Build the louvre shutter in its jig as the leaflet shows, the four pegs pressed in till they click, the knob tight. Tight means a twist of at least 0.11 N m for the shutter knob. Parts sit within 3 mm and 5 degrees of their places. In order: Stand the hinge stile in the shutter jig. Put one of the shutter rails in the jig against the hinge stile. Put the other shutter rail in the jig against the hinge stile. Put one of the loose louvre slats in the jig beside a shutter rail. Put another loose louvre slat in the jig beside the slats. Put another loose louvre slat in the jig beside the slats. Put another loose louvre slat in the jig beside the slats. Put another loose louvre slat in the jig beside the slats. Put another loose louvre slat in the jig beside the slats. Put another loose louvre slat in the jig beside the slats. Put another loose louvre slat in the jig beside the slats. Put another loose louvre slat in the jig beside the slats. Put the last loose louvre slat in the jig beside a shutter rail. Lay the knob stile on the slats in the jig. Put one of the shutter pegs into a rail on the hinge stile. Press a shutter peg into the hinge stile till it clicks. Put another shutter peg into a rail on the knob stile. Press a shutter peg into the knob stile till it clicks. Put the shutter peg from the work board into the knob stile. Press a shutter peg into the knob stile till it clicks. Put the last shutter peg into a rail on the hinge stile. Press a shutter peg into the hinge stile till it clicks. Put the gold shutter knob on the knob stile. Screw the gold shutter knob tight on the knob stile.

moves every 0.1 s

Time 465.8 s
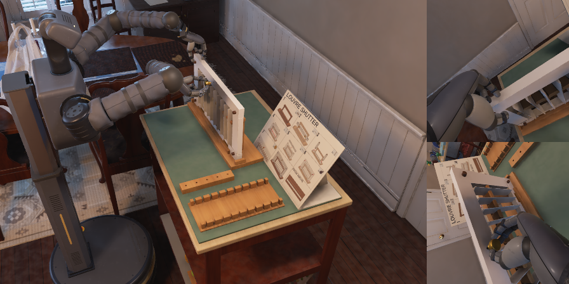C538 R484723630592502539524576440017t514531624i524563625m506563625r490543556l478542551e457678561 L475716675502600501409503460019t515477624i515430625m506457574r490460566l479461559e380681701

hold
hold
hold
hold
R503502502t502516495i498490497
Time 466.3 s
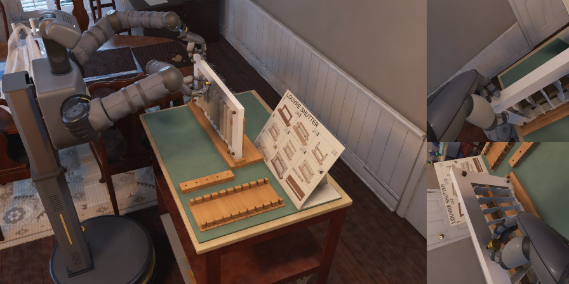C538 R484723630592502539524576440017t514531624i524563625m506563625r490543556l478542551e457678561 L475716675502600501409502459018t515477624i515431625m506457574r490460566l479461559e380681701

R505502503
R506502503500500501500
R505501502 Li500497501
hold
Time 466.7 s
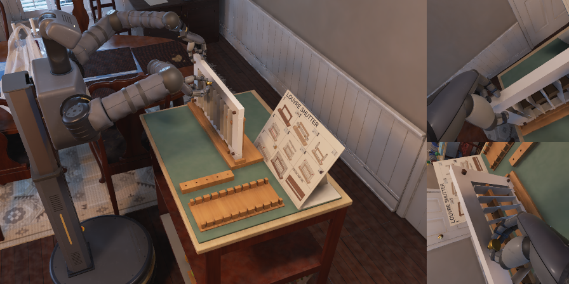C538 R486723631592503539523576440017t514532624i524563625m506564625r490543556l478542551e458678561 L475716675502600501409502459018t515477624i515431625m506457574r490460566l479461559e380681701

hold
R502501502500499500500 Li499497501
R503501502
R504501502
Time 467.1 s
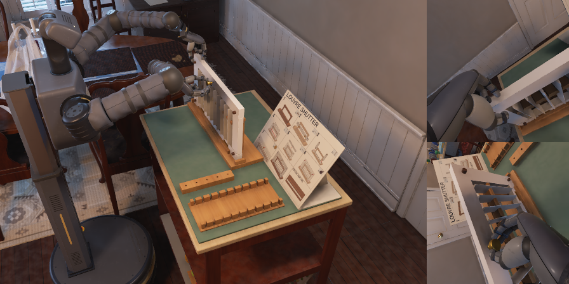C538 R486723631592503540524576440017t514532624i524563625m506564625r490543556l478542551e458678561 L475716674502600501409502460019t515477624i515430625m506457574r490460566l479461559e380681701

R505501502
R505501502
R505501502
R505501503 Li500498501
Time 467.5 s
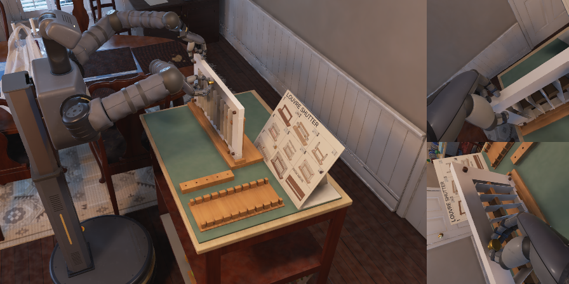C538 R488723631592503540524576440017t514531624i524563625m506563625r490543556l478542551e458679561 L475716674502600501409503460019t515477624i515429625m506457574r490460566l479461559e380681701

R505501503
hold
hold
hold
R502501501521500508500 L501510501i500499500
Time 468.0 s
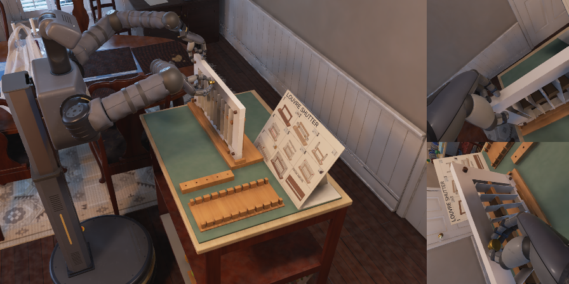C538 R489723632592503539523576440017t514531624i524563625m506563625r490543556l478542551e458679561 L475716674502600501409503460019t515477624i515429626m506457574r490460566l479461559e380681701

R502501500542501517500e518513458 L502510502
R503501500550501520500t502518494i498489496m501493497
R503501500549501520500t502520493i498488496m500492497
R502501501549501520500t503522492i497487495m500491496
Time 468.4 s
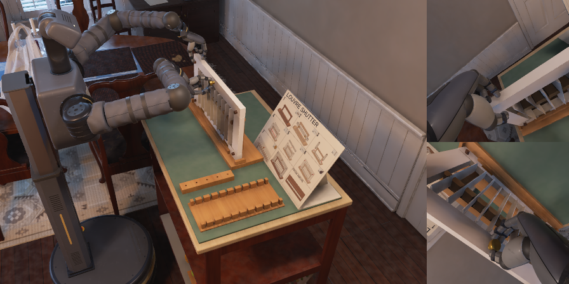C538 R489723632592502539497600502016t514531624i524563625m507563625r490543556l478542551e465687542 L475716675502600501409502459018t515477624i515430625m506457574r490460566l479461559e380681701

R502501501550501520500
R502501501550501520500
R502501500549501520500t504523492i498487496
R501501501549501520500
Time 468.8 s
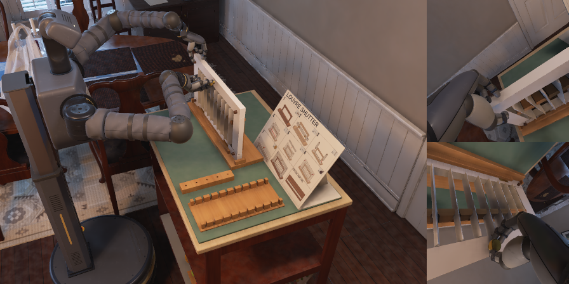C538 R489723632592503539470567567016t514531624i523563625m506563624r490543556l478542551e466707522 L475716675502600501409502459018t515477624i515430625m506457574r490460566l479461559e380681701

R501501501549501520500
R501501501548501519500
R501501501546501518500e467576493
R502501502545502517500e460575504
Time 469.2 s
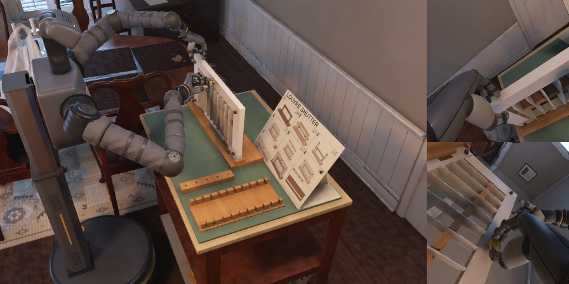C538 R489723631592504540461496592016t514531624i523563625m506563624r490543556l478542551e457737513 L476716675502600501409502459019t515477624i515430625m506457574r490460566l479461559e380681701

R501500502544502517500t503522492m500492497e450575517
R500500502541501516500 Li500498501
R500501502538502514500e426570546
R501500502535502514500e419557559
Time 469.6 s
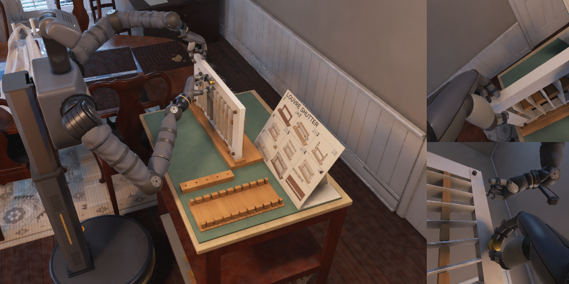C538 R489723631591504540471436571016t514531624i523563625m507563625r490543556l478542551e431767524 L476716675502600501409502459019t515477624i515430625m506457574r490460566l479461559e381681701

R502502501525502510500t503521493i498488496e434535551
R502502501512502504500
R502501501503501501500t503518494i498490496m500495498
Rt503514496i499491497m500496499
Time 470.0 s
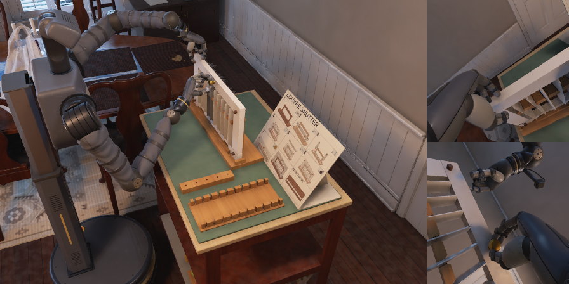C538 R489723632592503540479419555016t514531624i523563625m507563625r490543556l478542551e414777537 L475716675502600501409502460019t515477624i515430626m506457574r490460566l479461559e381681701

hold
R501501501t503515495m500495498
Rt502515496
Rt501507498i499496499m500498499
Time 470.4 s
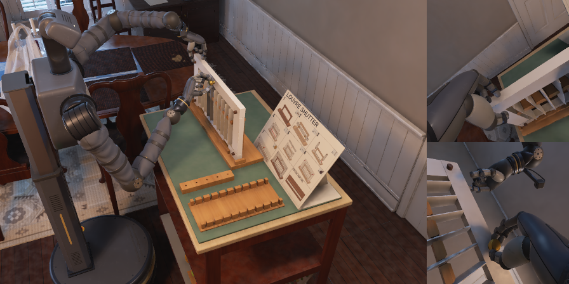C538 R489723631592503539479419555018t514531624i524563625m507564625r490543556l478542551e414777537 L475716675502600501409502460019t515477624i515430626m506457574r490460566l479461559e381681701

Rt500499500i499500500m500500501 L501510501
Rt500498500i500502500m500502500
Rt500497500i500503500m500503500
Rt500497500i500504500m500504500
Rt500495500i500505500m500504500r500499502l500499501
Rt501496500i500502500r500499504l501497503
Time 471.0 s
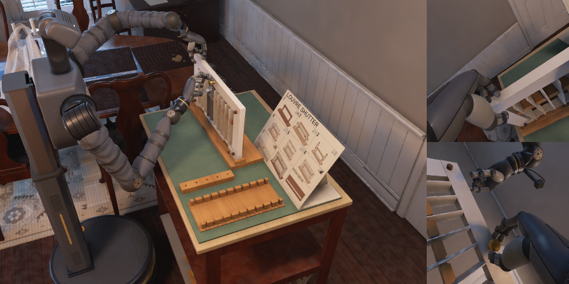C538 R489723631592503539479419555027t514526624i524568625m507568625r490542556l478541551e414777537 L476716675502600501409502460019t515477624i515430626m506457574r490460566l479461559e381681701

Rt501498500i500501500r500497505l501498505
Rr500499506l500499503
Rl500500502
R501500502492500497500m499500500r500501503l500500502e526491480
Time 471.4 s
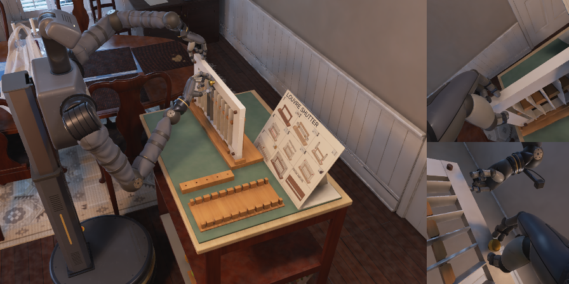C538 R489723631592503539479419555030t515524624i524569625m507569625r490540562l478539556e414777537 L476716675502600501409502460019t515477624i515430626m506457574r490460566l479461559e381681701

R502499502479499492500r500500502e558473457
R503500501470499489500r500500502 Li499498500
R504502500464499486500l500500502e572438453
R503502500458498484500e562432466
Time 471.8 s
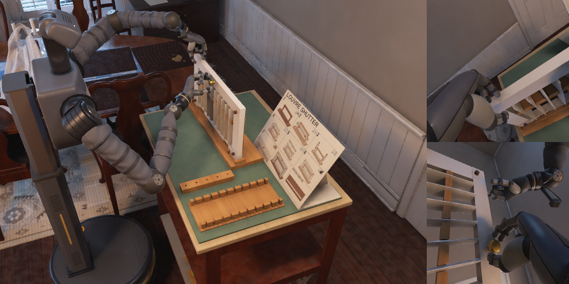C538 R489723632592503539468451581030t515524624i524569625m506570625r490540565l478539558e441759519 L476716675502600501409502459018t515477624i515430625m506457574r490460566l479461559e381681701

R501501502455498483500e554425478
R500501502455498482500l501500501 Li500497501
R502501500455498482500
R502501500454498483500
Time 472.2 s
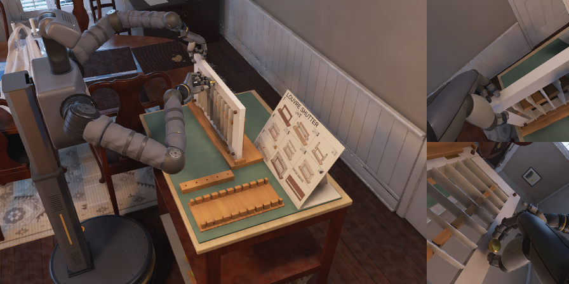C538 R489723632592502538462521590030t515524624i524569625m506570625r490541566l479539559e461726514 L476716675502600501409502460019t515477624i515430625m506457575r490460566l479461559e381681701

R501500501454498483500
R501500503454498483500
R501500503453498482500
R501500502453498482500
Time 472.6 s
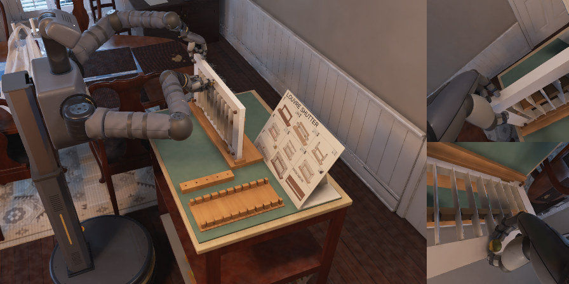C538 R489723631592502539476582552030t515524624i524569625m506570625r490541566l479539559e467699526 L476716675502600501409502460019t515477624i515430625m506457575r490460566l479461559e381681701

R501500502454498482500
R500500503455499482500
R500501503454499482500
R500501503454499482500
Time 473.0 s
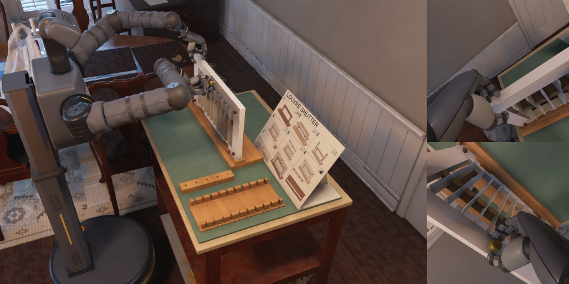C538 R489723631592502540503599487030t515524624i524569625m506570625r490541566l479539559e464682546 L476716675502600501409502460019t515477624i515430625m506457575r490460566l479461559e381681701

R501501503455499482500
R501501504455498482500
R500501504466499487500
R500502503485500494500
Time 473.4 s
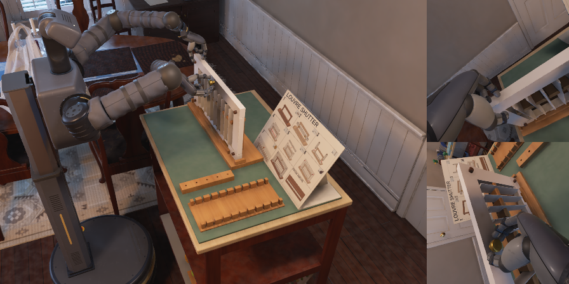C538 R489722632592503540527569433030t515524624i524569625m506570625r490541566l479539559e456676563 L476716675502600501409502460019t515477624i515430625m506457575r490460566l479461559e381681701

hold
hold
hold
R501501502
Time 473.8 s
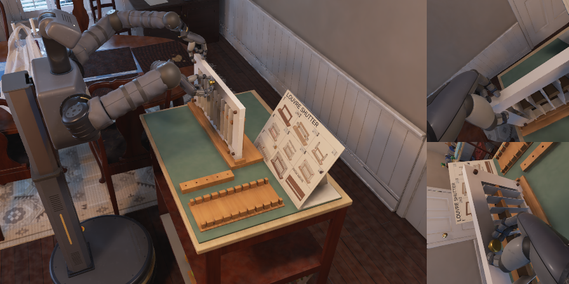C538 R489723632592503540528567431030t515524624i524569625m506570625r490541566l479539559e455676564 L476716675502600501409502460019t515477624i515430625m506457575r490460566l479461559e381681701

R501501502
R501501502
Li500497501
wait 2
Rt500505500i500496500m500495500
hold
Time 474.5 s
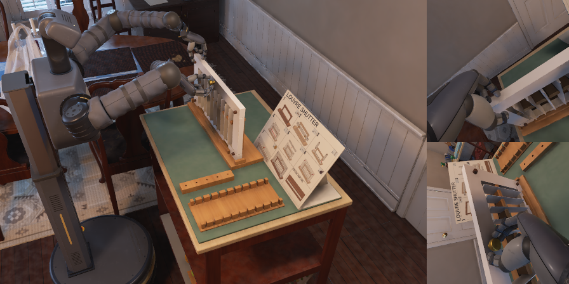C538 R489723632592503540528567431028t515525624i524568625m506569625r490541566l479539559e455676564 L476716675502600501409502460019t515477624i515430625m506457575r490460566l479461559e381681701

Rt500505500i500496500m500495500
Rt500504500i500495500m500495500
Rt500499500i500499500m500499500
Rt501509498i499496499m500496498r500500499l500500499 Li499498501
Rt502518494i498492497m500492496r500500497l500500497
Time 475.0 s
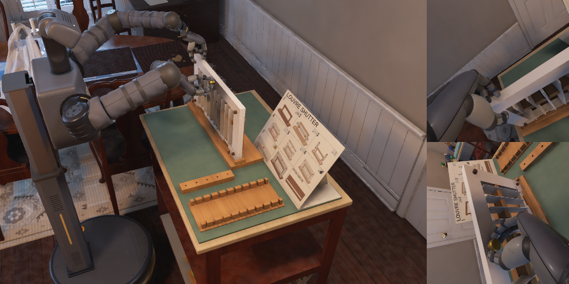C538 R489723632592503540528567431020t515529624i524565625m506564626r490541566l479539559e455676564 L476716675502600501409502459019t515477624i515430625m506457575r490460566l479461559e381681701

Rt502523492i498489496m500489495
R502501502504500502500r500500497l501500497
R502501501521501509500t502522492i499488496m500488495r500500497l501501498
R502501501537501516500l501501498
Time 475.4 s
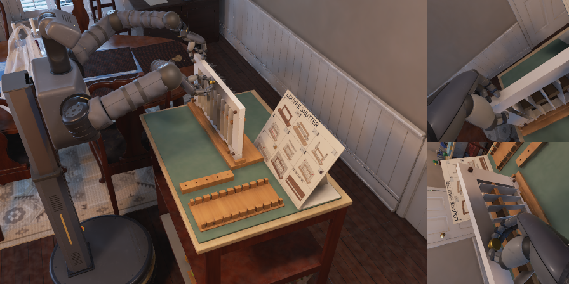C538 R489723632592503540523577441017t515532624i524564625m506564625r490540562l479539556e457677561 L476716675502600501409503460019t515477624i515430626m506457574r490460566l479461559e381681701

R502501500544501519500r500500497l500500498
R502501500546502519500l500500498e517519453
R502501501546502519500i498489497r499500497l500500498
R502502502546501519500
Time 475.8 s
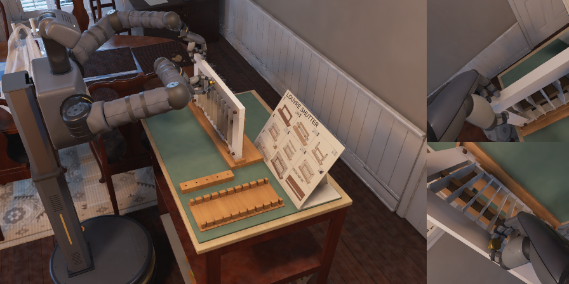C538 R489723632592503539495600503017t515532624i524563625m507564625r490540559l479540553e465685542 L476716675502600501409503460019t515477624i515430626m506457574r490460566l479461559e381681701

R502502501546501519500 Li500497500
R502502501545501519500t503522492r500501498l500501499
R502502502545501518500
R501502502546502518500
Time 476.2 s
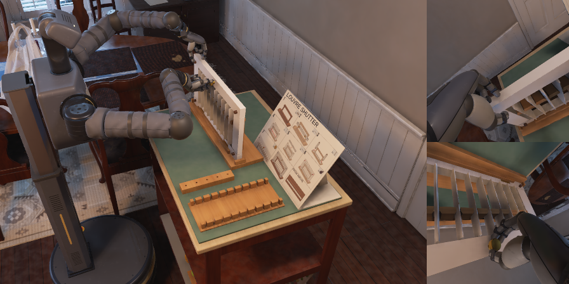C538 R489723632592504539470571564017t515531624i525563625m507563625r490541557l478541552e467704523 L476716675502600501409502459019t515477624i515430625m506457575r490460566l479461559e381681701

R501502501546501519500 Li501498501
R501502502545501518500r500502499l500501499
R501502503545501518500
R500501503545501517500 Li500498501
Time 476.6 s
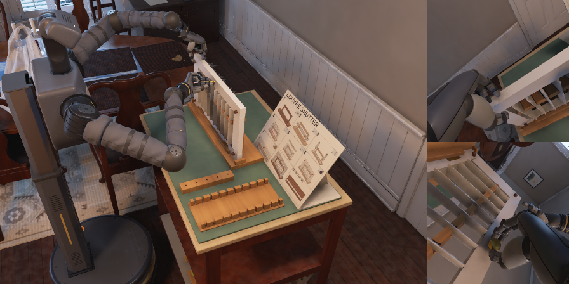C538 R489723632592505539461504592017t515531624i525563625m507563625r490543556l478542551e459732514 L476716675502600501409502459019t515477624i515430625m506457575r490460566l479461559e381681701

R499501503544501517500
R499501504543502517500
R500501503541502516500t503522492i498491497m499490496
R500501502539502515500e411562562
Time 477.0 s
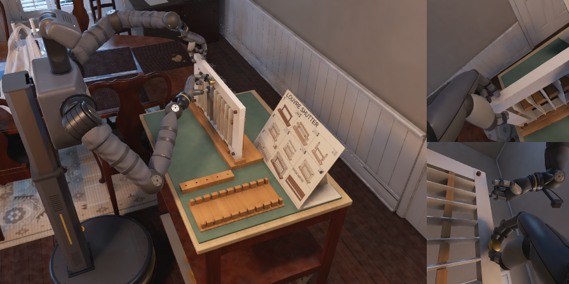C538 R489723632591505540470440574017t515530624i525562625m507562625r490543556l478542551e432767525 L476716675502600501409502459019t515477624i515430625m506457574r490460566l479461559e381681701

R500502502531502512500e424538558
R501503502516502506500
hold
hold
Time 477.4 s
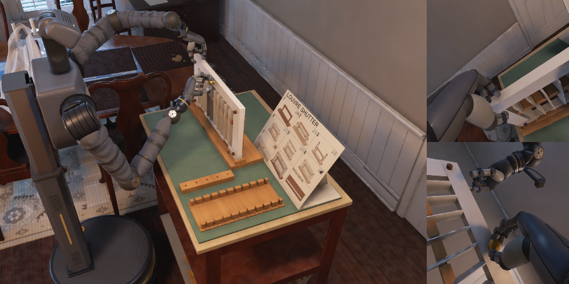C538 R489723632592504540480419555016t515531624i524563625m506563625r490543556l478542551e411777540 L475716675502600501409502459019t515477624i515430626m506457574r490460566l479461559e381681701

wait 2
Rt502512496i499494498m500495498
R501501502t500501500i500499500m500499500
Rt500499500i500501500m500501500
Rt500498500i500503500m500502500
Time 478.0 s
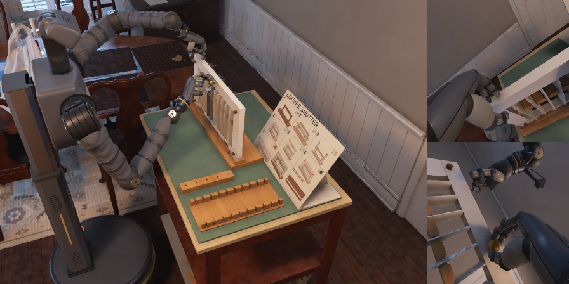C538 R489723632592504539480419555019t515529624i525564625m506564625r490543556l478542551e411777540 L475716675502600501409502459019t515477624i515430626m506457574r490460566l479461559e381681701

Rt500497500i500504500m500504500
Rt500496500i500505500m500505500r500499502l500499501
Ri499503500r500498504l500499504
R502501501i499502500l501498506
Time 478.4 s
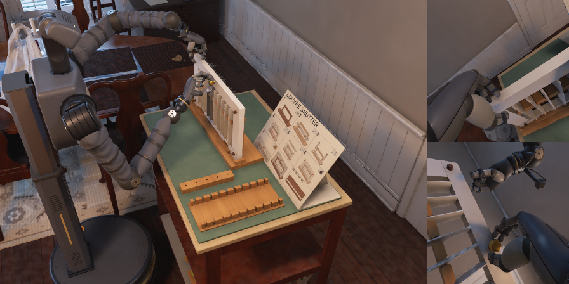C538 R489723632592504539480419555028t515525624i525569625m506569625r490542558l478541552e411777540 L476716675502600501409502459019t515477624i515430626m506457574r490460566l479461559e381681701

Rr500499506l500500504
Rl500500502
R502500501493500498500r500500504l500500502
R501500501480499492500e553480458
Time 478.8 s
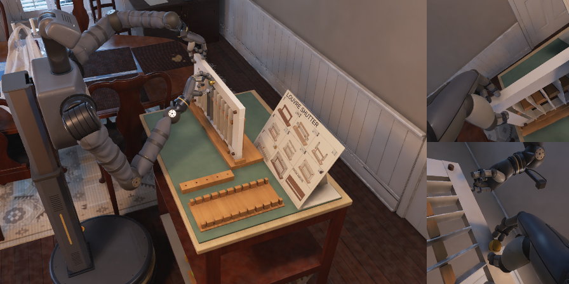C538 R489723632592504539479421558029t515525624i524569625m506569625r490541563l478540556e415776538 L475716675502600501409503459019t515477624i515430626m506457574r490460566l479461559e381681701

R502501500469498487500r500500502e572461446 Li499499500
R502501501462498485500r500500502l500500501e580440447
R502501501458498483500e576424457
R502502500455498482500l501500501e562420472
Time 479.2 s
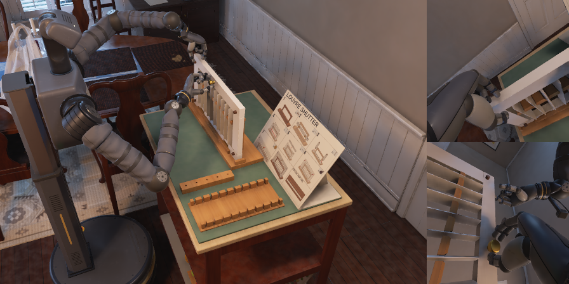C538 R489723632592503539465460585030t515525624i524569625m506569625r490541566l478540558e446754517 L476716675502600501409502459018t515477624i515430625m506457574r490460566l479461559e381681701

R502502500454498482500 Li500498501
R502501501454498482500
R502501501454498482500l500499501
R501500501453498483500
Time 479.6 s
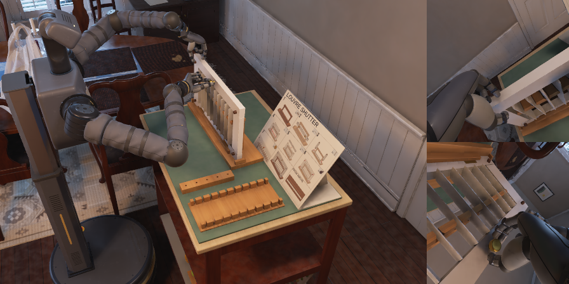C538 R489723632592502539464540584030t515525624i524569625m506569625r490541566l479540559e464720517 L476716675502600501409502459019t515477624i515430625m506457574r490460566l479461559e381681701

R501500502453498483500
R501500502454498482500
R501500502454498482500
R501500502454499482500 Li500498501
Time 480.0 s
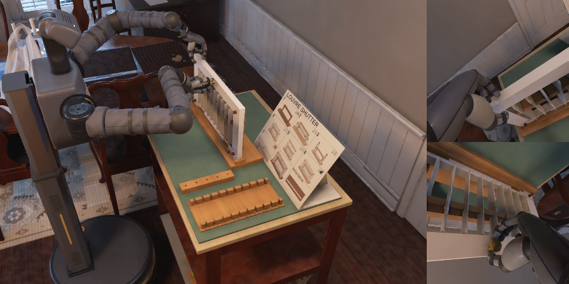C538 R489723632592502540482592535030t515525624i524569625m506569625r490541566l479539560e467696531 L476716675502600501409502459019t515477624i515430625m506457574r490460566l479461559e381681701

R501500503454499482500
R500500503455499482500
R500501503455499482500
R500502503454498482500
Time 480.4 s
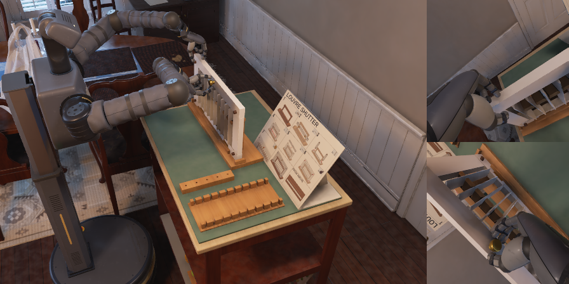C538 R489723632592502540511594469030t515525624i524569625m506569625r490541566l479539560e462682551 L476716675502600501409502459019t515477624i515430626m506457574r490460566l479461559e381681701

R501502503455498482500e478479546
R501501503469499487500
R501501503487500495500
R501502502 Li500498500
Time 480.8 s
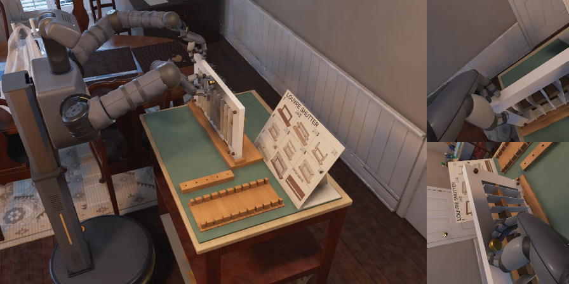C538 R489723632592503540528567431030t515525624i524569625m506569625r490541566l479539560e456676564 L475716675502600501409503460019t515477624i515430626m506457574r490460566l479461559e381681701

hold
hold
R501501502500500500500
Rt500505500i500495500m500495500
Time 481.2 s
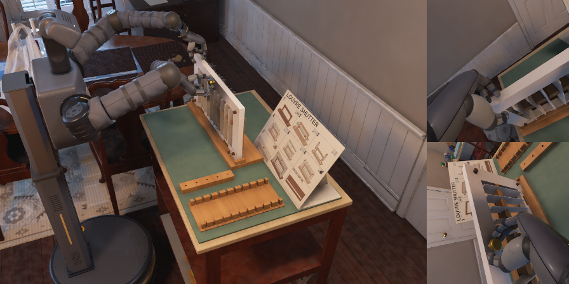C538 R489723632592503540528567431030t515525624i524569625m506569625r490541566l479539560e455676564 L476716675502600501409502459019t515477624i515430625m506457575r490460566l479461559e381681701

hold
Ri500495500m500495500
Rt500504500i499500500m500501500 Li500498501
R501501501t500504500i500501500m500501500
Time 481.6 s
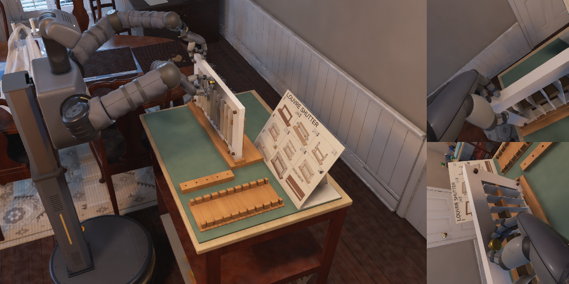C538 R489723632592503540528567431021t515530624i524566626m506567626r490541566l479539560e455676564 L476716675502600501409502459019t515477624i515430625m506457575r490460566l479461559e381681701

Rt501506498i499496499m500496498r500500499
Rt501513496i499490498m499490497r500500497l500500498 Li500498501
Rt502521492i498486496m499487495l501500497
R502501501506500503500t502521492r500500497
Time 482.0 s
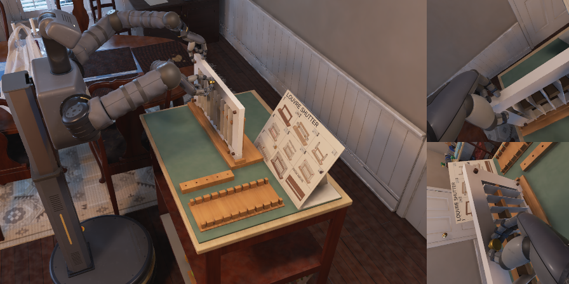C538 R489723632592503540528568432017t515531624i523564625m506564625r490541563l479539557e455676564 L476716675502600501409502459019t515477624i515430625m506457574r490460566l479461559e381681701

R501501501523501510500t502522492i498487496m500489496r500500497l501501497
R501502501538501516500
R502502501545501518500r500500497l500500498
R502501501546501519500r500500497l500500498
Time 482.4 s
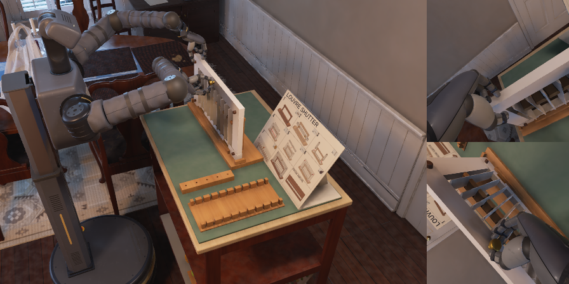C538 R489723632592502539506598479017t515531624i524563625m506564625r490541560l479540555e462681551 L476716675502600501409502459019t515477624i515430625m506457574r490460566l479461559e381681701

R502501501545501519500
R502501501545501519500r500501497l500501498
R502501501545501519500e506534455
R502501501546502519500
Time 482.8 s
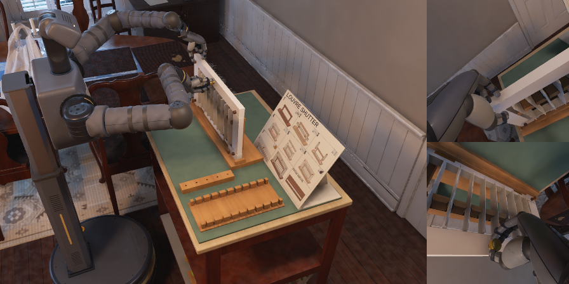C538 R489723632592503539481591537017t515531624i524563625m506564625r491541557l479540552e467695531 L476716675502600501409502459019t515477624i515430625m506457574r490460566l479461559e381681701

R502501502546502519500r499501499l500501499
R502501502546501518500 Li500498501
R501502501546501518500
R500501502545501518500
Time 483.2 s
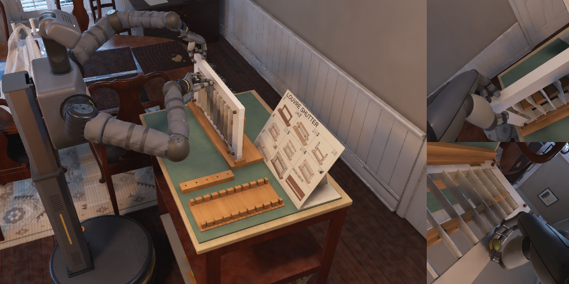C538 R489723632592504539462529588017t515531624i524563625m506564625r490542557l478541552e464718516 L476716675502600501409502459019t515477624i515430626m506457574r490460566l479461559e381681701

R501501503544501518500
R501501503544501517500
R500501503544502517500
R500500503544502517500
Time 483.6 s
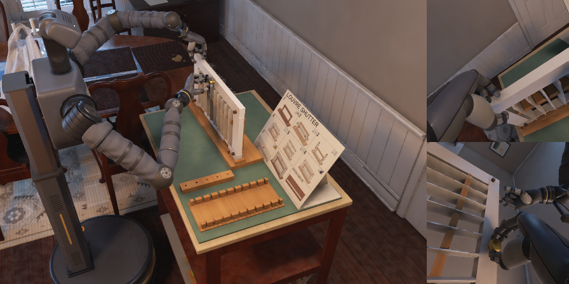C538 R489723632592505540465460585017t515531624i524563625m506563625r490542557l478541552e447752516 L476716675502600501409502459019t515477624i515430626m506457574r490460566l479461559e381681701

R500500502541502516500
R500500502538502515500t502522492i499489496m500492496r500501499e412558563
R501502502529502512500e428534556
R501502502514502506500 Li500498500
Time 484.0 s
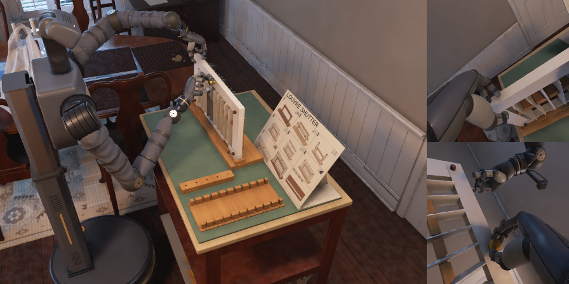C538 R489723632592505540480420556017t514531624i525563625m507564625r490543556l478541551e415776538 L475716675502600501409502459019t515477624i515430626m506457574r490460566l479461559e381681701

Li500498500
Rt503522492i497489496m499490496
hold
hold
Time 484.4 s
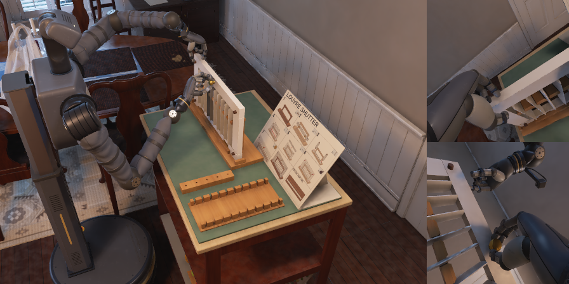C538 R489723632592505539480419556017t514531624i524563625m506564625r490543556l478541551e411777540 L476716675502600501409502459019t515477624i515430625m506457575r490460566l479461559e381681701

hold
Rt502511497i499494498m500495498
Rt501500500i501500500m501500500
Rt500499500i500501500m500502500
Rt500498500i500503500m500503500
Rt500497500i499504500m500504500
Rt500497500i500504500m500504500
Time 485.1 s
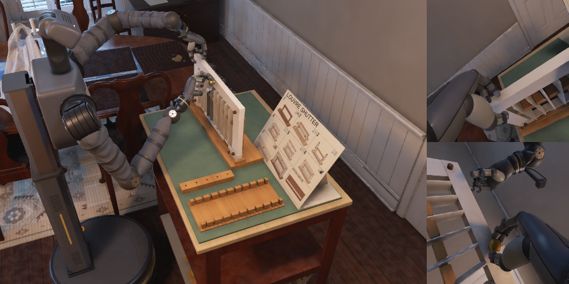C538 R489723632592505539480419555024t514528624i524567625m506568625r490543556l478541551e411777541 L476716675502600501409502459019t515477624i515430625m506457575r490460566l479461559e381681701

Rt500497500m500502500
Rr500498502l500499502
R501500501492499497500t501498500i500501500r500498506l500499503
R500499502478499491500r500500505e556478456
